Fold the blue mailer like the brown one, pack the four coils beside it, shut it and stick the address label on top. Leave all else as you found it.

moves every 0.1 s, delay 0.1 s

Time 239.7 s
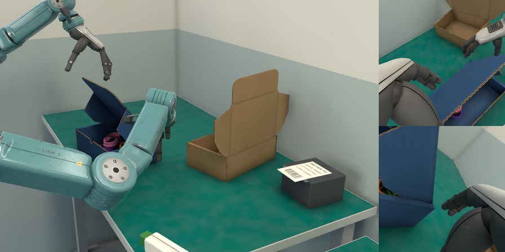C521 R480627545499598517499483598096t515488623i521606624m504606626e460603448 L427577567483590460413467463096t515512623i521394624m504394625e350561572

R477513541500489499500 L522508487506507511500
R478511526500494499500 L524514485506507511500
R483507510 L525521484505506509500e533488459
R488504500501500500500 L522528485504503505500e524497471
R491501497 L518530489e514505485
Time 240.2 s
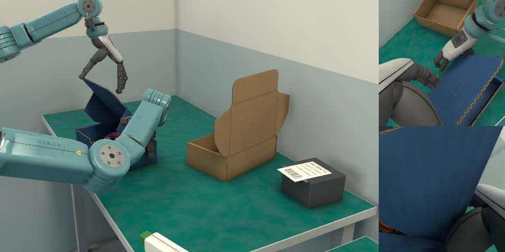C521 R470632556498598517489483598096t515488623i521606624m504606626e455603458 L438586559463588471416455469096t515512623i521394624m504394625e368555554

R494500497 L510521494500500500500e507506494
L504508498
R500501500 Lt501496502
hold
Lt501493503
Lt501491503
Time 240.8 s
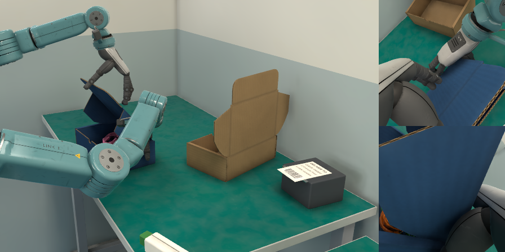C521 R468631556498598518489482598096t515488623i521606624m504606626e456604457 L440591558463588471416455469096t514518621i521394624m504394625e370556552

Lt502489504
Rt501500499 Lt502488504
Lt502487505
Rt501500499 Lt502487504
Rt500502501 Lt502487504
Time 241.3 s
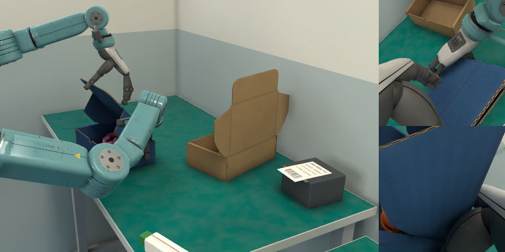C521 R468632556497598518489482598096t516488622i521606624m504606626e456604457 L440591558463588471416455469096t515516622i521394624m504394625e370556552

Rt500504501
Rt501505502 Lt502487504
hold
Lt502486504
hold
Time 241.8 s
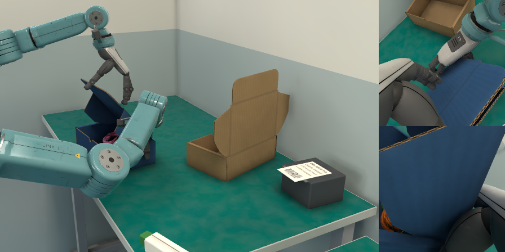C521 R468632556497598518489482598096t516492623i521606624m504606626e456604457 L440591558463588471416455469096t515515622i521394624m504394625e370556552

Lt502485504
L502503501
Rt500499499
hold
hold
hold
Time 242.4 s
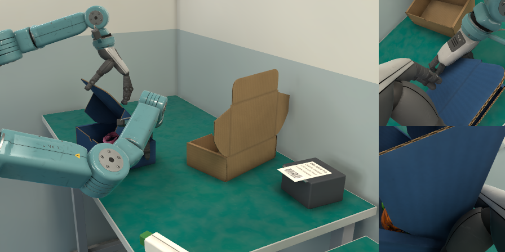C521 R469631556497598518489482598096t516493623i521606624m504606626e456604457 L440591558463588471416455470096t516512623i521394624m504394625e370556552

Lt501487503
hold
Ri501499500
hold
Lt501487503
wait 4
Lt501489503
hold
Lt501490502
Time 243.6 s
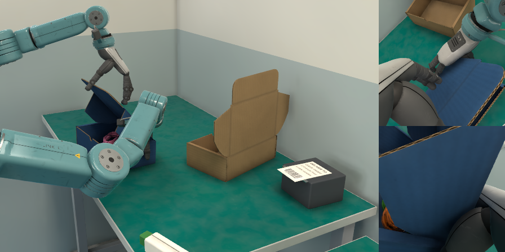C521 R469631556497598518489482598096t516492623i521605624m504606626e456604457 L440591558463588471416455469096t515512623i521394624m504394625e370556552

hold
Ri501499500 Lt501490502
Ri501497501 Lt501491502
Ri501496501 Lt501493502
Ri501495501 Lt501494501
Ri501495501 Lt501495501
Ri501495502 Lt501495500
Ri501495502
Ri501493502
hold
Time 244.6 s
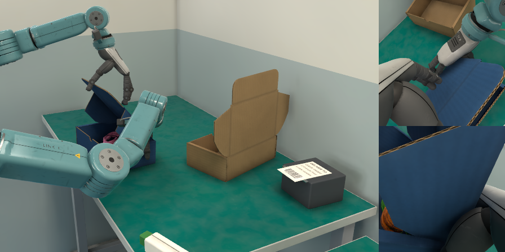C521 R469631556497598518489482598096t516492623i521601626m504606626e456604457 L440591558463588471416455469096t516509622i521394624m504394625e370557552

Ri500494501
Ri500494501
Rt499500500
Ri500494502
Ri501494502
Ri501495501
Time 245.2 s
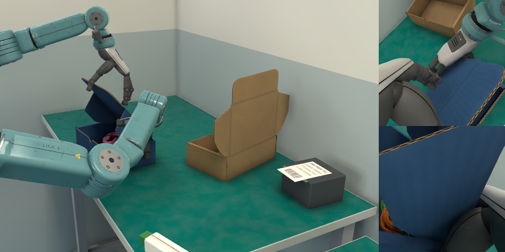C521 R468631556497598518489481598095t515492623i520597626m504606626e456604457 L440591558463588471416455469096t516509622i521394624m504394625e370557552

hold
Ri501497500 Lt500498501
Rt501500500
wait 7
Ri500497501 L495505498
L489510495500501499500
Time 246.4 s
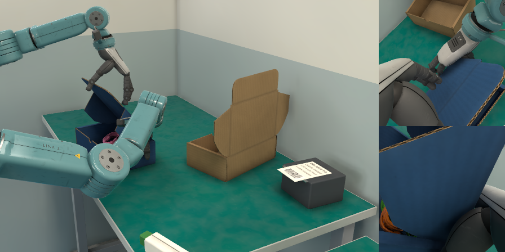C521 R469631556497598518489482598094t516492623i521596626m504606626e456604457 L440591558463588471416455469096t516511622i521394624m504394625e370557552

L488510496501501499500e480507526
L491508496501500498500t499497501
Ri501498500 L491509495502500497500
Rt500499500 L488513493503500496500t498497500
Rt499497500i501499500 L488515493503500495500t498497500
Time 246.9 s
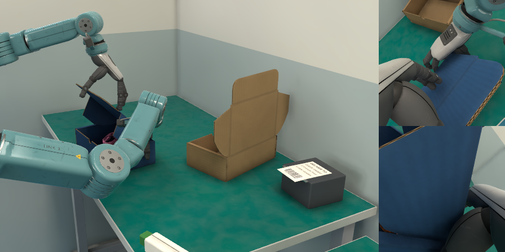C521 R469631556498598518489482598093t516492623i521594627m504606626e456604457 L435596554466591475414459469096t517511623i521394624m504394625e359561565

Rt499496500i500498501 L489514493502499494500t497497500
L492510495496499492500
Ri500499500 L496507497490499491500
Ri501501500 L501504498490503492500
Ri501502499 L505503498493508493500
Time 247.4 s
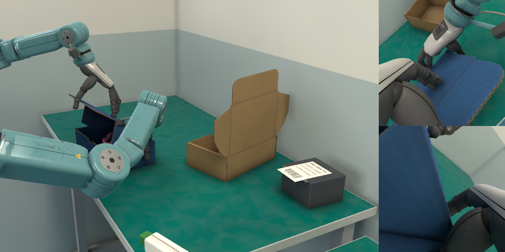C521 R468631556498598518489482598096t515488623i521594627m504606626e456604457 L432601551477593471410468469096t516509622i521394624m504393625e351567573

Ri501502499 L506503498494511494500
Ri501502499 L506503499494509494500
L505503502491503492500
Ri501500500 L503502505488496490500t496496501
L502503506486492489500
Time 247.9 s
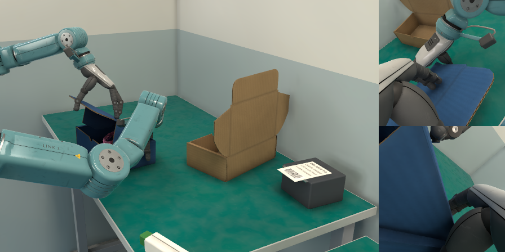C521 R469632555498598517489482598096t515488623i520598626m504606626e456604457 L434602549486591460404478483096t518511622i521394624m504394625e347574576

Ri502497501 L502503506486491489500t494495501
L502503507486491489500
Ri503496501 L502503507486492489500t493494501e478520507
Ri503495501 L502504507485492489500t492494501e479520506
L503505506487493488500t491493501
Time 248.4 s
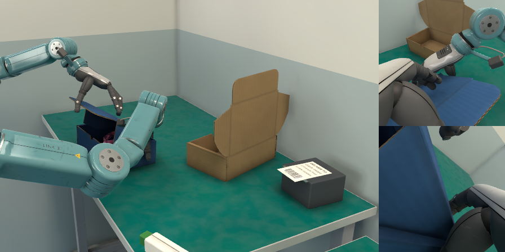C521 R469632556498598517490483598096t515488623i519598626m504606626e456604457 L435601550510579439404491472096t518513622i521394624m504394625e336584580

Ri503495502 L504509503494499487500t491493501
Ri504494502 L505512501503506485500t490493501
L506514499508509485500
L505513499509509485500t489493501
Ri503495501 L504510498511510486500
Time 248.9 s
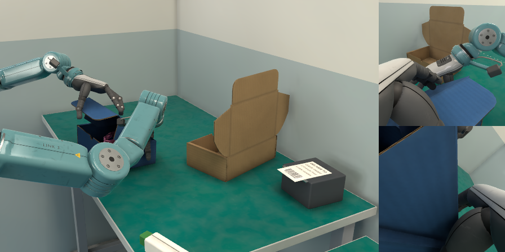C521 R469631556498598517490482598096t515488623i521596627m504606626e456604457 L436604550524573436404510475096t515512622i521394624m504394625e332592580

L504509499512510489500
Ri502497500 L504505500508507493500t497496500
L502502500503503497500
Ri501498501 Lt499497500
Ri501497501
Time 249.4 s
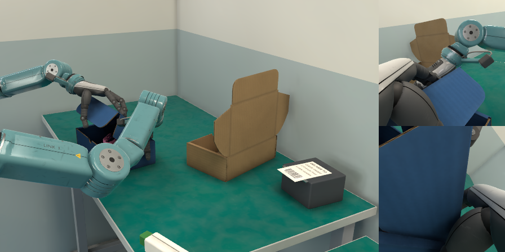C521 R469631556498598518489482598096t515488623i522595627m504606626e456604457 L438607549529578444405528490096t512508622i521394624m504393625e331597579

Ri500498501 Lt500499501
Ri500498500 Lt500499501
Ri500499500 Lt501498501m499502501
Ri501500500
Ri501501500 Lt501497501
Lt501497501i500501501
Ri501500500 Lm500502500
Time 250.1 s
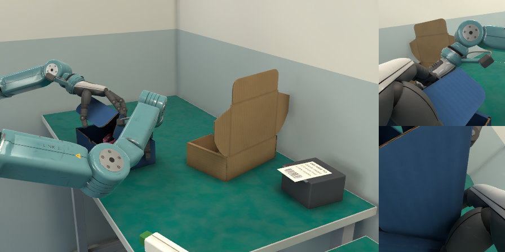C521 R469631556498598518489482598096t515488623i521596627m504606626e456604457 L438607549529578444405528490096t514510622i521394624m504393625e331597579

hold
Ri500501500
Lt500497500
Ri500501499
hold
Lt500498501m501502501
Ri501499501
Ri501498501 L500501500
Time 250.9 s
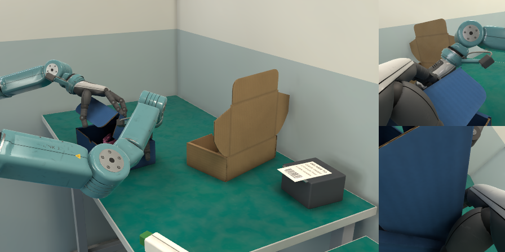C521 R468632556498598518489482598096t515488623i521598626m504606626e456604457 L438607549529578444405528490096t516510622i521395624m504394625e332597579

L500504501501499498500t499497501m500501500
Ri501499500 L500508502503498494500i499499500
L503512503507498493500
L508513505510499493500
Ri500499500 L511511505513501495500
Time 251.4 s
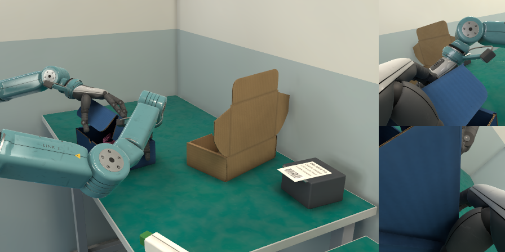C521 R468632556498598518489482598096t515488623i521598626m504606626e456604457 L439611550536579450407536490096t516510623i521394624m505394626e329599578

Ri500498500 L511510505514502497500t498497500i501500500m500499500
Ri500498501 L510508504512503499500
Ri501499500 L509506503510503500500
L506504503507502500500
Ri501498500 Lt497499500
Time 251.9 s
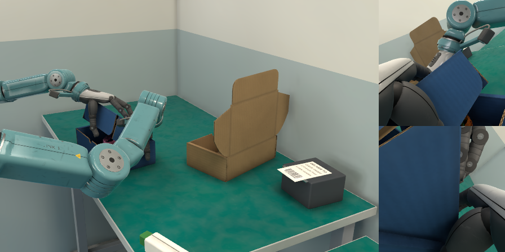C521 R469632556498598518489482598096t515488623i521597626m504606626e456604457 L444615553537587466408540502096t516508623i521394624m504394626e334598577

Ri500496501
hold
Ri500496502
hold
Ri501498500
Ri501498500
Ri501500499
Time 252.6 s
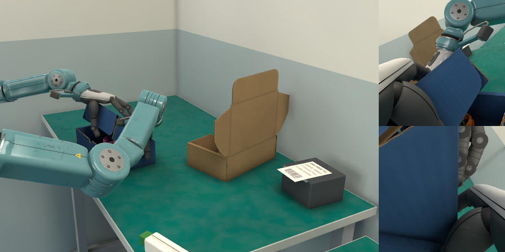C521 R468631556498598518489482598096t515488623i520596627m504606626e456604457 L444615553537587468408540503096t516508623i521394624m504394626e334598577

Ri501504499
Ri502506498
Ri502507498
Ri502507497
Ri501508497
Ri501508497
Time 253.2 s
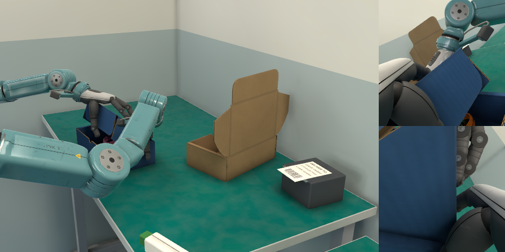C521 R469631556498598518489482598096t515488623i521601626m504606626e456604457 L444615553537587468408540503096t516508623i521394624m504394626e334598577

Ri501508497
Ri501507497
Ri501507497
hold
hold
Ri501505498
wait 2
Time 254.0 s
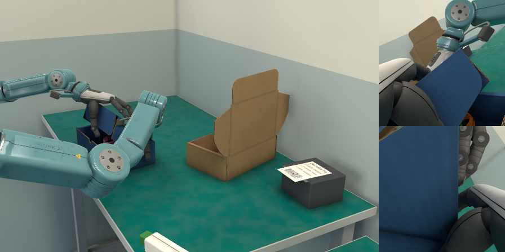C521 R468632556498598518489482598096t515488623i522607624m504606626e456604457 L444615553537587467408540503096t515508623i521394624m504394626e334598577

hold
Ri500503499
Ri499501500
Ri499499501
Ri499497501
Lt499499501
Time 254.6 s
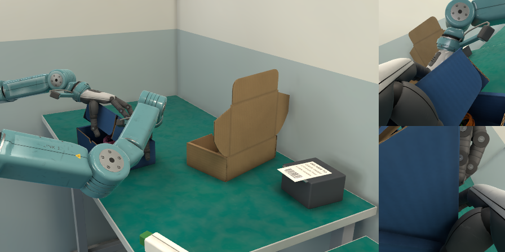C521 R468632556498598518489482598096t515488623i521607624m504606626e456604457 L444615553537587467408540503096t515508623i521394624m504394626e334598577

hold
Lt499499500
hold
Ri501502499
hold
Lt500499501
Ri501503499
hold
Ri501504499 Lt499498500
hold
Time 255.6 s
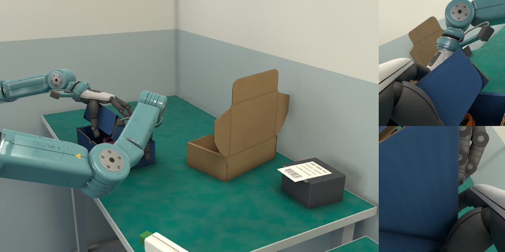C521 R469632556498598518489482598096t515488623i521606624m504606626e456604457 L444615553537587467408540503096t516509623i521394624m504394626e334598577

hold
Ri500499500
hold
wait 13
L500500499506502504500
L499499498511503509500
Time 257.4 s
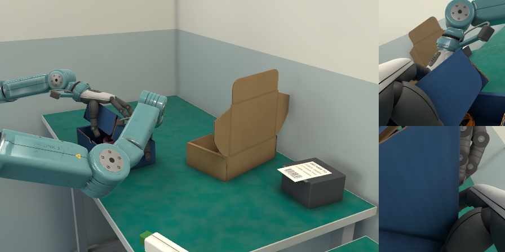C521 R468632556498598518489482598096t515488623i522606624m504606626e456604457 L444615553536588468408539504096t516508623i521394624m504394626e335597577

L498497498514503511500
L498499498514504511500e513477501
L498503496513505509500i501504502
L497507494510505507500i501506503
Ri500499500 L496511492506504505500i502508503m500502500
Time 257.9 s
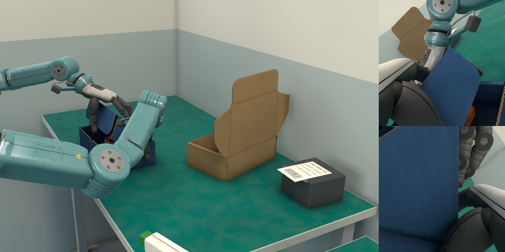C521 R469632556498598518489482598096t515488623i521606624m504606626e456604457 L443614553522597486404524515096t517509623i520388622m504392625e340588578

L495514493504503505500i502509503
L496512493506502506500t497498501i503507503
L497510493509501508500i503507502
Ri500498501 L498510492512499510500t497497500
Rt501500500i500496501 L498509493514498511500t497497500i503506502
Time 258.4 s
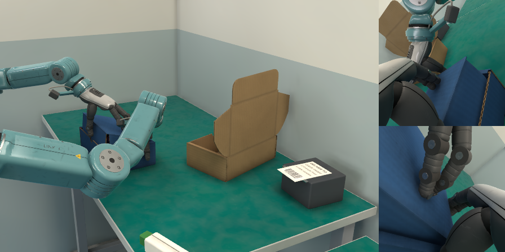C521 R468632556498598518489482598096t515488623i521605624m504606626e456604457 L440619551512599500403512519096t516510623i520395624m504394625e344585576

Ri499495502 L498508494514497512500
Ri499495501 L498508495513497511500i503504501
Ri500495501 L498507497511498509500t500501501
L498506499508498507500t501504500
Ri501495502 L498505500505499505500i501504501
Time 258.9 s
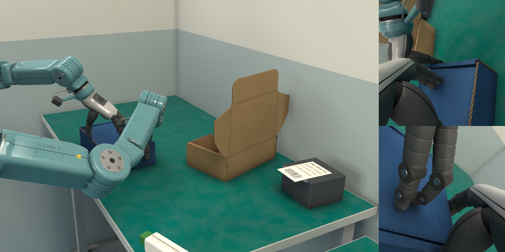C521 R469632556498598518489482598096t516488623i520599625m504606626e456604457 L439621549497598521401493515096t514508623i522396624m504394625e351580573

Ri501494502 Lt501503500i500507502
Rt499500500i501495501 L499507501i500508502
Ri501496501 Li499510503
Li499512503
Li499513503
Li499513503
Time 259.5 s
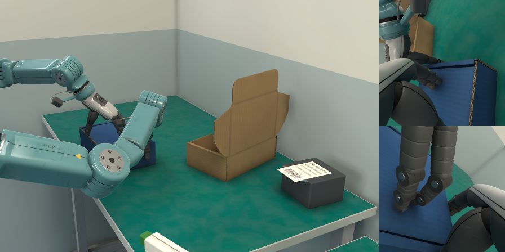C521 R469631556498598518489482598096t515487623i520598626m504606626e456604457 L439621549495597525401491514096t515512623i522396624m504394625e353579572

Li499514503
Ri501498500
hold
hold
Ri501498501
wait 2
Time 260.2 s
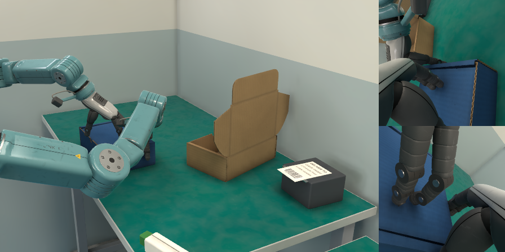C521 R468631556498598518489482598096t515488623i521598626m504606626e456604457 L439621549495597525401492514096t515512623i520402626m504394625e353579572

Ri501497500
hold
Ri501498500
Ri501497501
Ri501496502
Ri501496501
Ri501497500
Ri501497500
Ri501500499
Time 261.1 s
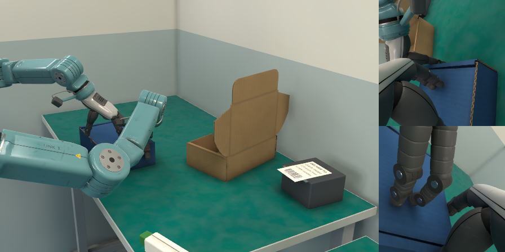C521 R469631556498598518489482598096t515487623i520597627m504606626e456604457 L439621549495597525401492514096t515512623i521402626m504394625e353579572

Ri502502499
Ri502504499
Ri502505498 Li501508501
Ri502506498
Ri502505498 Li501508502
Ri502506498 Li501509502
Ri502506498
Ri502506498 Li501507501
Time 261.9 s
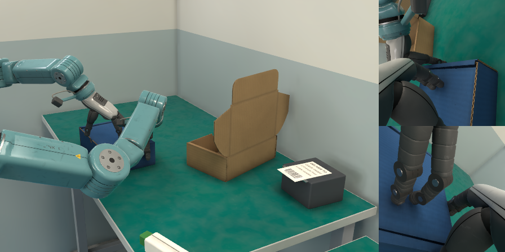C521 R469631555498598518489482598096t515488623i521603625m504606626e456604457 L439621549495597525401492514096t515512623i521403626m504394625e353579572

Ri501505498
Ri501504498
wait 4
Ri501504498
hold
Ri500504498
hold
Li500507501
hold
Li500508501
Li500508502
Li500509502
Ri502504498 Li500508502
Li501507501
hold
Li501506501
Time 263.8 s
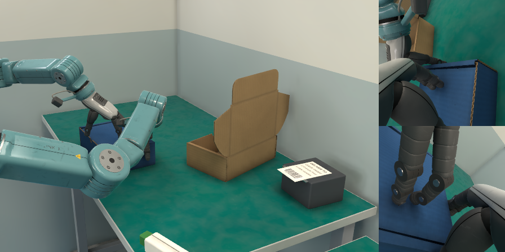C521 R469631556498598518489482598096t515488623i521606624m504606626e456604457 L439621549495597525401492514096t515512623i521403626m504394625e353579572

R505492498t500511502i500494501m500494500 L495497505t500490501m500506500
R513476494t500517502i500488501m500489500 L491478509t500484501i500509499m500511500e495483504
R516463488t500516501i500489500m500489499 L486461513t500485501m500512500
R513459481t500512500i500493499m500489500 L481456517t500487500i500504498m500512500
R511461477t500511500i500492499m500488500 L482468516t500487500i500507499m500512500
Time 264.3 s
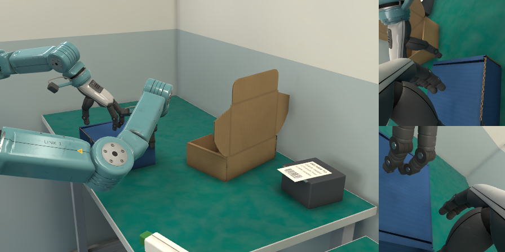C521 R474618551498598518489482598073t515505624i521592625m504594625e459598455 L433608554493596525402489514071t515495624i521412625m504407625e348572575

R510462476t500513500i500488500m500488500 L491485509t500487500i500512500m500512500
R507471480t500513500i500488500m500488500 Lt500488500i500513500m500512500
R503486490t500510500i500488500m500488500 Lt500490500i500512500m500512500
R501497498t500509500i500488500m500488500 Lt500491500i500510500m500512500
Rt500503500i500492500 Lt500493500i500505500m500510500
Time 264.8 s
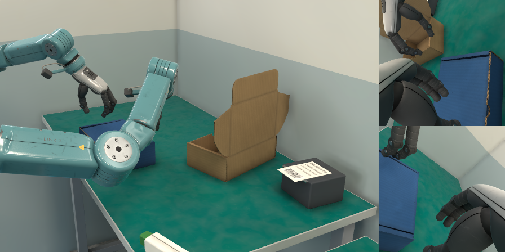C521 R477607543498598518489482598041t515521625i521577625m504577625e463594450 L431604556492596525402489514039t515479624i521428625m504424625e346570576

Rt501507498i500494499m500497499 Lt500498500i500503500m500505500
Rt500501500i500498500m500498500 Lt500501500m500501500
Rt500503500i500497500 Lt501495499i500505499m500502499
Rt501514497i499490498m500494499 Lt500499500i500501500m500501500
Rt500501500i500498500m500497500 Lt500497500i500501500m500501500
Rt500506499i500496500m500498500 Lt500493498i500504499m500503499 B502507497
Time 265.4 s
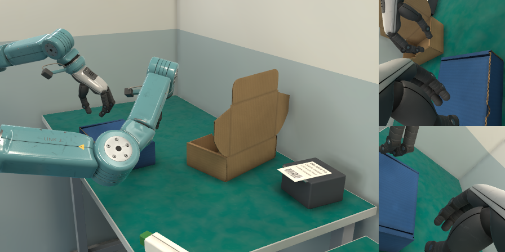C521 R477607543498598518489482598018t516532623i521564624m504568625e463594450 L431604556492596525402489514026t515473624i521434625m504432625e346570576

Rt499493502i501504501 Lt500500501i500499500m500501500 B506521490
Rt500495501 Lt500502500 B510534484
Lt500504501m500499501 B512540481
Ri500501500 B511536483
B507524489
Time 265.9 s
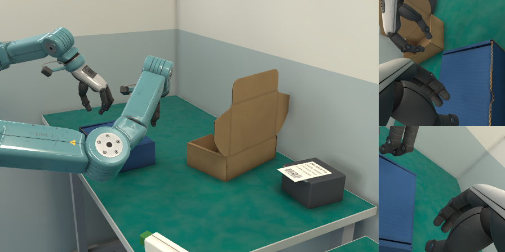C521 R474607550499598518493482598025t515527624i522567625m504567625e454594458 L429604565493597525402489518025t515473624i521433625m504433625e345570590

hold
hold
hold
hold
hold
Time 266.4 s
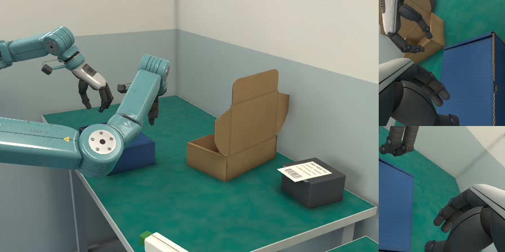C521 R473607551499598518495482598025t515527624i521567625m504567625e453594459 L428604567494596526403489519026t515474624i521433625m504433625e345570592

hold
hold
R506500478504506498500 L494500516495497497500t500495500i500503500m500505500
R512499456507513496500 L489500532490495494500t500494500i500504500
R514498444509516495500 L486500539488494493500m500505500
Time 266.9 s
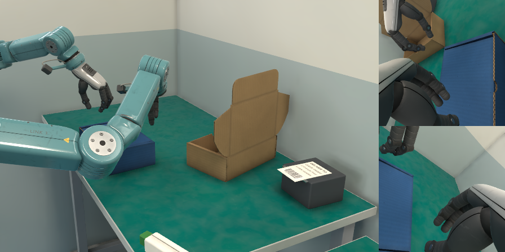C521 R475607545502598521500479598025t515527624i521567625m504567625e454598448 L427604572496598521402492517022t515471624i521434625m504435626e339572596

R513498445509515495500 L486499538488494493500t500495500i500504500m500505500
R513500446508515495500 L486500539488493493500t500496500i500504500m500505500
R514499447508515494500 L487500536489494494500t500496500i500504500m500506500
R514499447509515494500 L492500523493496496500t500496500i500504500m500506500
R515499447509515495500 Lt500496500i500504500m500506500
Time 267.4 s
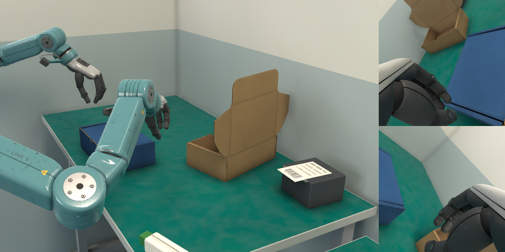C521 R482606520518593533522464591025t515527624i521567625m504567625e451601420 L420604589506600501400506507009t515465624i521440625m504442626e326578601

R519500451508515495500 Lt500495500i500504500m500505500
R524500458508516495500 Lt500495500i500504500
R532500468509516495500 Lt500495500i500504500
R540500476509516495500 Li500505500
R547500483509516495500 Lt500496498i500502499m500502499
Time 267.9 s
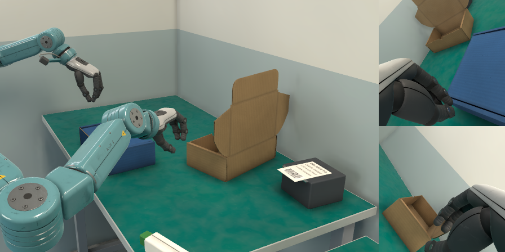C521 R495604497537584540541446574025t515527624i521567625m504567625e440593394 L420604591508600499400508506000t516459625i521446625m504449626e324579601

R551500489508516494500 Lt501485494i499509496m500506497
R552501492508516494500 Lt500491497i500505498m500503498
R553501494509516494500 Lt500497499i500502499m500501499
R553500494509515494500
R553500495508515495500
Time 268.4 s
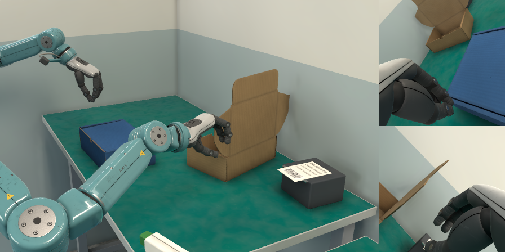C521 R522603490557572540553431550025t515527624i521567625m504567625e440607403 L420604591507600499400507506000t515456624i521447625m504450625e324579601

R553500495508516495500 Lm500501500
R549501496508515495500
R531501499505509496500
hold
R501499501500501499500
